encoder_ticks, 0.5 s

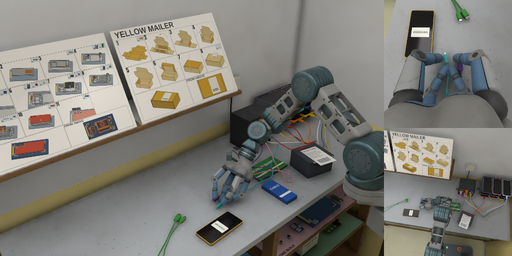R joints 53 42 51 103 -48 25 59, 357 -503 21, 68 3 -73, -48 -73 -48, 20, tips 0 -28 157, 28 0 157, 0 11 157, -11 0 156. Torso joints 578. Base. Camera 1111 219 854, -57 -67 -47, -76 65 -1
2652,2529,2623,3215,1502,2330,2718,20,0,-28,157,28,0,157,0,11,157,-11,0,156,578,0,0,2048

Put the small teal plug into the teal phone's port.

2644,2522,2621,3223,1488,2338,2671,6,0,-28,157,29,0,157,0,4,153,4,0,147,578,0,0,2048
